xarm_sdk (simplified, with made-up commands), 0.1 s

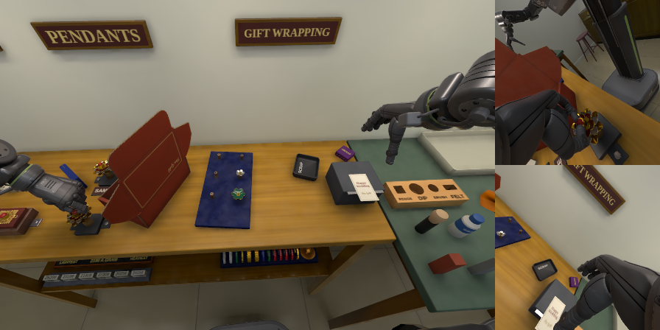R 435 -312 257, 0 0 -100, 100 0 0, 81, tips 13 -10 103, 18 89 104, 3 90 105, -11 90 102, -24 88 86. L 441 403 70, 0 0 -100, 22 98 -1, 3, tips 16 -28 90, 15 -50 92, 6 -38 52, -9 -35 47, -18 -35 43. Base. Camera 131 -7 567, 65 -6 -76, -9 -100 0
right.set_servo_cartesian([434.7, -311.9, 257.3, -179.9, -0.1, 90.0])
right.set_gripper_position(850)
right.move_thumb(12.5, -10.3, 103.3)
right.move_index(17.8, 89.0, 104.3)
right.move_middle(3.3, 89.6, 105.3)
right.move_ring(-10.5, 89.9, 102.2)
right.move_little(-23.7, 87.8, 85.8)
left.set_servo_cartesian([441.2, 402.9, 69.5, -179.7, -0.2, 167.3])
left.set_gripper_position(33)
left.move_thumb(15.8, -27.9, 90.3)
left.move_index(15.1, -49.6, 92.0)
left.move_middle(5.7, -37.7, 52.4)
left.move_ring(-8.8, -35.2, 47.4)
left.move_little(-18.2, -34.7, 43.1)
base.move(0.0, 0.0, 0.0)

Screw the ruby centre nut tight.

right.set_servo_cartesian([434.5, -311.8, 257.4, -179.9, 0.0, 90.0])
left.set_servo_cartesian([440.9, 403.2, 69.9, -179.7, -0.1, 167.3])
left.set_gripper_position(0)
left.move_thumb(15.8, -42.9, 81.3)
left.move_index(18.1, -33.6, 81.0)
left.move_middle(5.7, -37.7, 52.3)
left.move_ring(-9.0, -35.4, 47.1)
left.move_little(-17.9, -34.7, 43.1)
base.move(0.1, 0.0, 0.0)
